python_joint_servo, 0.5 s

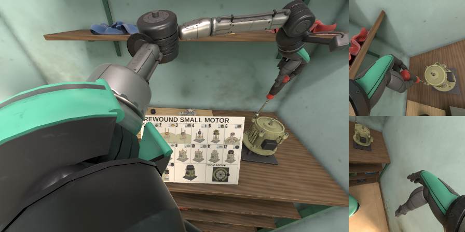R joints 113 105 -59 127 -72 100 -161, 259 -376 481, 0 0 -100, 99 14 0, 96, tips 15 -12 123, 21 106 124, 4 106 125, -13 107 122, -28 104 102. L joints 118 44 -107 82 84 -61 28, 619 221 387, 9 12 -99, -98 19 -7, 14, tips 15 -26 124, 16 -66 125, 7 -45 63, -10 -43 56, -22 -42 51. Torso joints 415. Base. Head 57 39. Camera 50 72 585, 42 65 -63, 84 -55 -1
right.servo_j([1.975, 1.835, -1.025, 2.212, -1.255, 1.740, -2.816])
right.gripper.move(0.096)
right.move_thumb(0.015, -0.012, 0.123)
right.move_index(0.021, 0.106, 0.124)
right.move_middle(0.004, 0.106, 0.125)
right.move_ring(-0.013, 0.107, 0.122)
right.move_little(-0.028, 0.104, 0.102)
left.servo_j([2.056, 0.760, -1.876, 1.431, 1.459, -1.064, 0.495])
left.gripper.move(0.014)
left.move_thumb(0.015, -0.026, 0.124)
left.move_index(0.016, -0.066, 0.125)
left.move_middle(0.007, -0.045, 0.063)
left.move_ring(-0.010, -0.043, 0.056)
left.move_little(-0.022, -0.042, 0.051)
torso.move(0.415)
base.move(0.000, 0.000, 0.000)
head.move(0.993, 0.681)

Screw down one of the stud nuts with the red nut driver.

right.servo_j([1.976, 1.837, -1.024, 2.212, -1.253, 1.741, -2.818])
left.servo_j([1.854, 0.615, -1.590, 0.922, 1.985, -1.326, -0.809])
left.gripper.move(0.000)
left.move_thumb(0.020, -0.064, 0.108)
left.move_index(0.022, -0.030, 0.107)
head.move(0.992, 0.681)
